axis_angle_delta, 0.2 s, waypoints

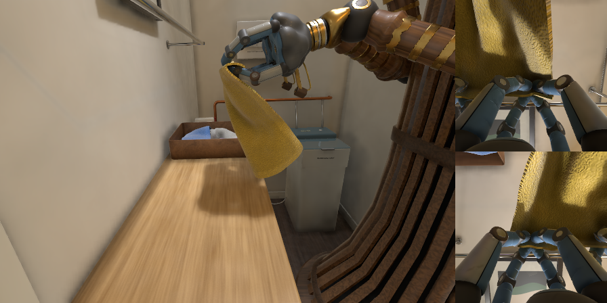R 542 -59 1196, 96 0 -28, 19 71 68, 10, tips 0 -17 177, 14 -2 175, -1 12 174, -11 1 174. L 542 84 1195, 96 0 -27, -19 71 -68, 8, tips 0 16 176, 14 3 175, -1 -12 174, -11 -1 173. Base. Camera 534 632 1202, 3 -93 -36, -100 -2 -3

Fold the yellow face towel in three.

right position: 0.0 -0.1 -0.1; gripper: 0.0; thumb: 0.0 0.9 -0.5; index: -1.0 0.2 -0.6; middle: 0.1 -0.8 -0.4; ring: 0.7 -0.1 -0.4
left position: 0.0 -0.1 -0.1; gripper: 0.0; thumb: 0.0 -0.6 -0.4; index: -0.9 -0.3 -0.5; middle: 0.0 0.7 -0.4; ring: 0.6 0.2 -0.4
base: 0.0 0.0 0.0
